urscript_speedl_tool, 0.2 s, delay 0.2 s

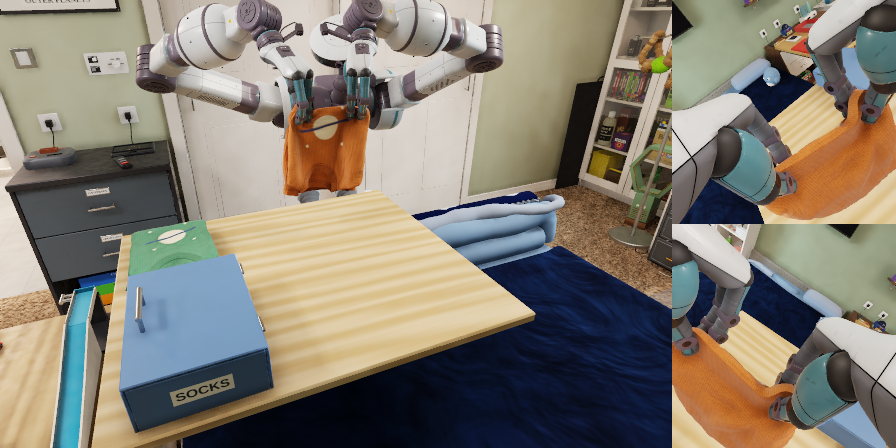R -86 225 1008, 10 99 -1, 49 -6 -87, 3, tips 23 40 155, 31 63 155, 7 64 156. L 40 230 1055, -8 100 -5, -9 5 99, 2, tips 21 -43 154, 31 -66 155, 6 -65 156. Base. Camera 1407, -1 46 89, 100 2 0

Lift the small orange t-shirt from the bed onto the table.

speedl(in_tool([0.000, 0.000, 0.000, 0.00, 0.00, 0.00]), a=5) # right
rq_move(255) # right
set_thumb([0.000, 0.000, 0.000]) # right
set_index([0.000, 0.000, 0.000]) # right
set_middle([0.000, 0.000, 0.000]) # right
speedl(in_tool([0.000, 0.000, 0.000, 0.00, 0.00, 0.00]), a=5) # left
rq_move(255) # left
set_thumb([0.000, 0.000, 0.000]) # left
set_index([0.000, 0.000, 0.000]) # left
set_middle([0.000, 0.000, 0.000]) # left
set_base([-0.004, -0.131, 0.06])
